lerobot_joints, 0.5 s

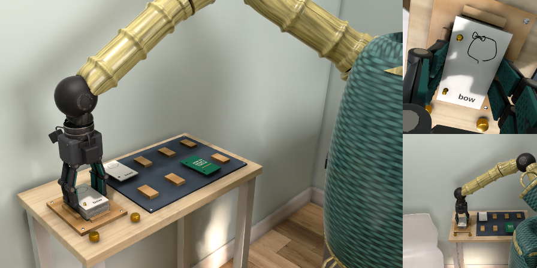R joints 124 -9 50 86 -44 -56 86, 694 256 44, 1 1 -100, -33 -95 -1, 59. Torso joints 450. Camera 119 872 551, 38 -83 -40, -90 -43 3
{"j1.pos": 124.2, "j2.pos": -8.6, "j3.pos": 49.9, "j4.pos": 85.6, "j5.pos": -44.2, "j6.pos": -56.0, "j7.pos": 85.9, "grip.pos": 53, "t1.pos": 450.4}

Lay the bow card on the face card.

{"j1.pos": 124.0, "j2.pos": -8.8, "j3.pos": 49.5, "j4.pos": 85.6, "j5.pos": -44.3, "j6.pos": -55.5, "j7.pos": 85.9, "grip.pos": 45, "t1.pos": 450.7}
